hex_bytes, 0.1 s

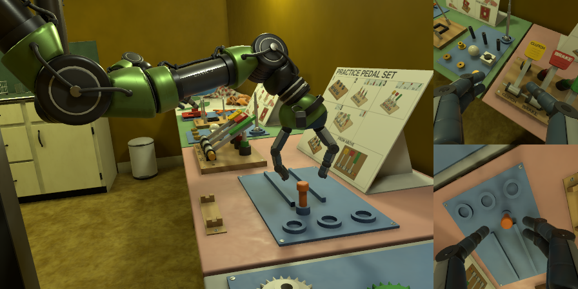R 155 235 632, -2 100 -7, -98 0 19, 56, tips 0 -37 145, 12 36 147, -12 36 146. L -115 156 1196, 61 67 42, 56 0 -83, 69, tips 0 44 146, 12 -42 146, -12 -43 147. Base. Camera 325, -2 25 97, 100 8 0

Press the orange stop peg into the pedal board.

7FB802892800800800AD680084E8008007B18008007B1800800800800800800800724800800800800800800800800800800800800
